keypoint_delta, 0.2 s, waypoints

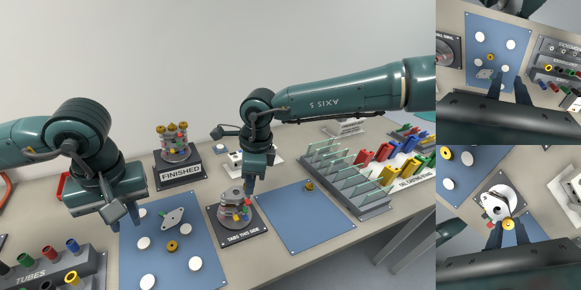R 77 385 348, 0 100 -1, 11 1 99, 25. L -173 347 222, 0 100 1, -93 0 -36, 26. Base. Head 0 37. Camera 504, 0 60 80, 100 0 0

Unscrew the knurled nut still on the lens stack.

R500500500519500511482500489 L500500500500500500500500500 B500500500
